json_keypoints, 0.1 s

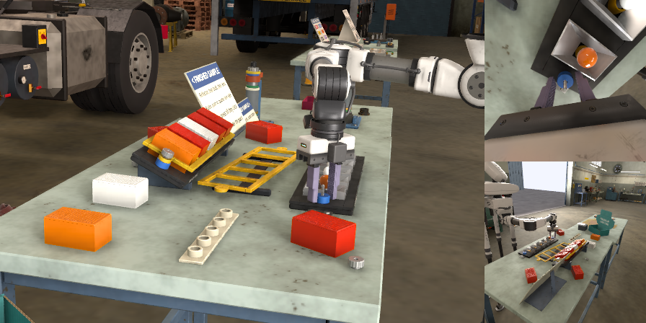R 564 300 34, 0 -1 -100, -72 -70 0, 39. Base. Camera 464 1582 427, 20 -95 -25, -98 -21 4
{"arm": {"points": [563.6, 300.9, 153.5, 584.9, 320.7, 33.4, 542.9, 279.6, 33.6]}, "base": [0.0, 0.0, 0.000]}

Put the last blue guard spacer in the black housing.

{"arm": {"points": [563.6, 300.8, 153.5, 586.1, 321.8, 33.5, 541.9, 278.6, 33.6]}, "base": [0.1, 0.3, 0.000]}
